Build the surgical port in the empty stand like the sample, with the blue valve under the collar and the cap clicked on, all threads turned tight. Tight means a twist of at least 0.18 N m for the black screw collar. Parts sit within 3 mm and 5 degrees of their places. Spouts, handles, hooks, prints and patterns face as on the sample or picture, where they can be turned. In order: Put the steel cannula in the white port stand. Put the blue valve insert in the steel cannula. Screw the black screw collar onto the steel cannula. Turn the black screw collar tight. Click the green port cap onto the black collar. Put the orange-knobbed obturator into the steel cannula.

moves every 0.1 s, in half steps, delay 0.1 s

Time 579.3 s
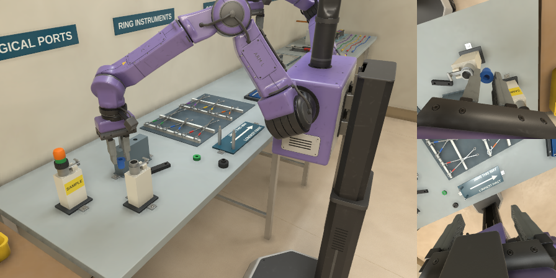C527 R536565581500600500573500568094e606542614 L439620452499600500419499441025e516527465

L522490548501476497500
L510502524
hold
L501504502
hold
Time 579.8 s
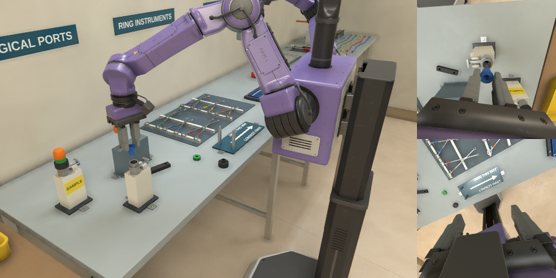C527 R536565581500600500573500568094e607542614 L443618460500600500428500431025e518527468

hold
hold
hold
L503510497e499504511
L504518494498500501500e497504511
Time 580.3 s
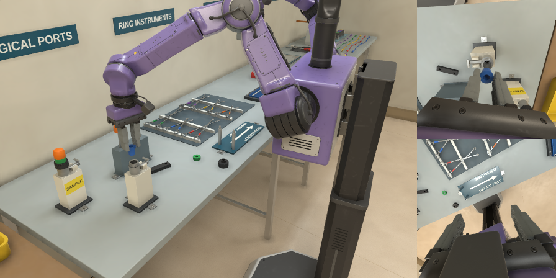C527 R536565581500600500573500568094e606542614 L443618460500600500428501431025e518527469

L506526494
L504528494
L503524497
L501518497
L500512500
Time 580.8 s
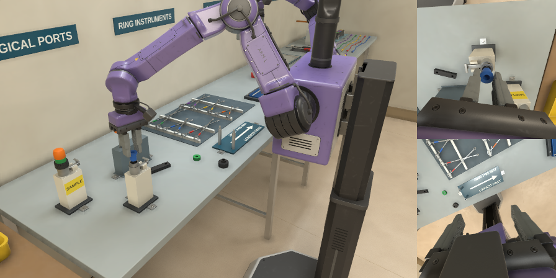C527 R536565581500600500573500568094e607542614 L444623459500600500428500431025e517528470

L500510500
L500508500
L500508500
hold
hold
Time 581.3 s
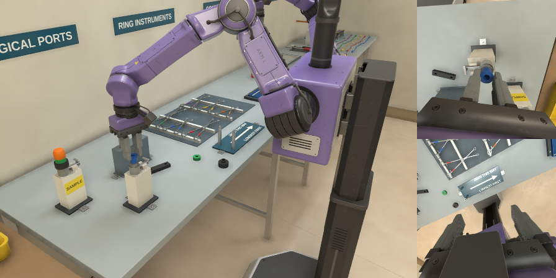C527 R536565581500600500573500568094e607542614 L444625459500600500428500431025e516529470

hold
hold
L502504499
L502510499
L500512500
L500510500
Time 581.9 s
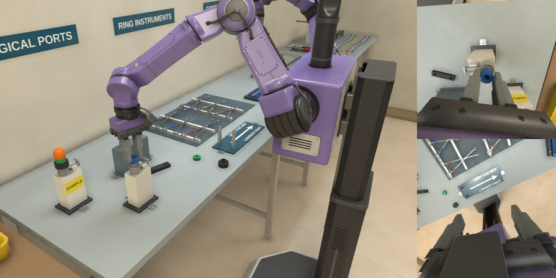C527 R536565581500600500573500568094e607542614 L444627459500600500428500431025e515529470

L500508500
L500506500
hold
hold
L500500500
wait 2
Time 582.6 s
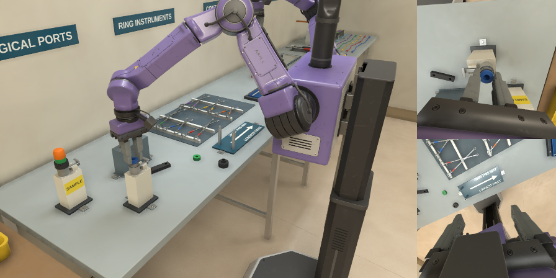C527 R536565581500600500573500568094e607542614 L444628459500600500428500431025e515529470

L500506500
L500510500500500500517
L500510500
hold
hold
L502498499
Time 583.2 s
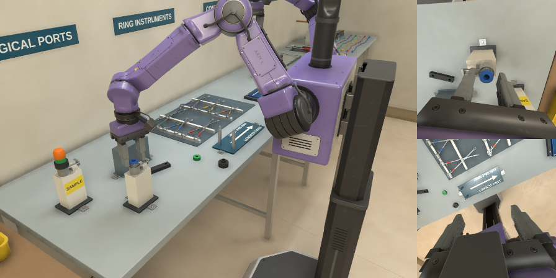C527 R536565581500600500573500568094e607542614 L444629459500600500428500431042e514530470

L503484501
L503470501
L501472502e512484467
Le503480432
Le496482404
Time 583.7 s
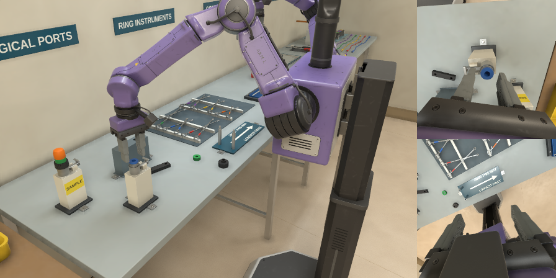C527 R537565581500600500573500568094e606542614 L444625459500600499428500431042e516527465

Le493488393
Le490496392
Le490504390
L501498502e488514390
Le485524389
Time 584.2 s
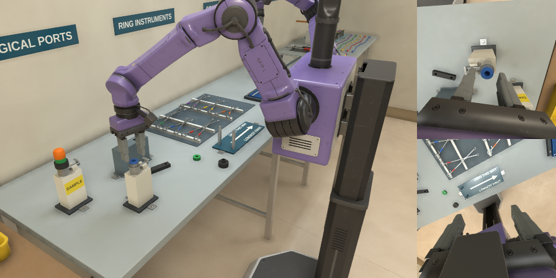C527 R536565581500600500573500568094e606542614 L444625459500600500428500431042e514526447

Le483534390
Le482544392
Le479556395
Le478566400
Le476576405
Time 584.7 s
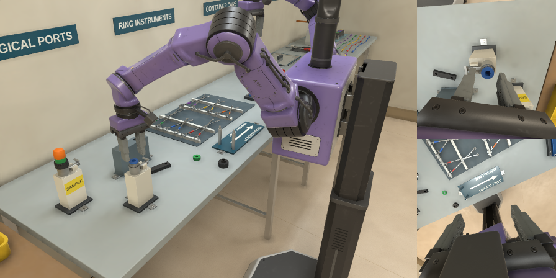C527 R536565581500600500573500568094e607542614 L444625459500600500428500431042e510536420

Le476584413
Le475592422
L500502500e476596432
Le477598442
L504498507500496500517e481582460
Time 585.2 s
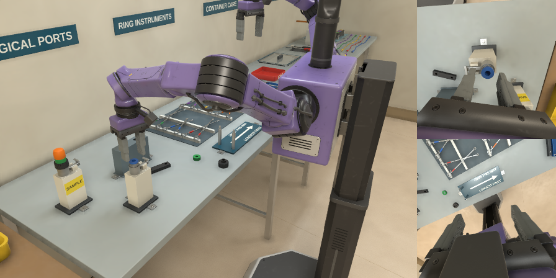C527 R536565581500600500573500568094e607542614 L444625459500600500428500431042e505556403

L519488532500484500500e488534489
L536482558500470500500e492488515
L551486580500460500500e495458535
L559498590500456500500e493452544
L561516590500454500500e491452549
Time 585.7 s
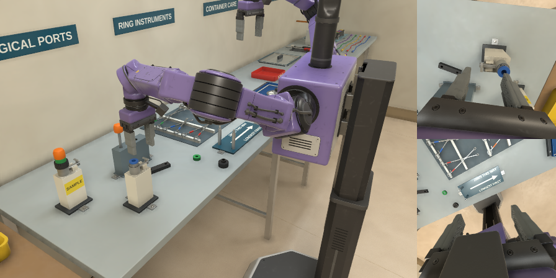C527 R536565581500600500573500568094e606542614 L451623471500600499444500417059e503555406

L561528585500452500500e490456554
L564536580502452499500
L565540578502452499500
L568542575502452499500
L571542570502452499500e493464563
